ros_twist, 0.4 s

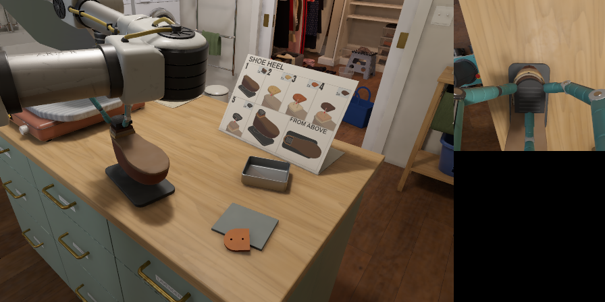R 501 6 166, 0 0 -100, 76 -65 0, 44, tips 0 -27 198, 24 16 198, -25 15 199. Base. Camera 44 -702 543, 69 51 -51, 61 -79 4

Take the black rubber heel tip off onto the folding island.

twist: {linear: {x: 0.015, y: -0.001, z: 0.023}, angular: {x: 0.00, y: 0.00, z: 0.00}}
gripper: {position: 0.029}
thumb: {thumb_x: 0.000, thumb_y: -0.019, thumb_z: 0.010}
index: {index_x: 0.022, index_y: 0.009, index_z: 0.012}
middle: {middle_x: -0.018, middle_y: 0.012, middle_z: 0.014}
cmd_vel: {linear: {x: 0.000, y: 0.000}, angular: {z: 0.000}}
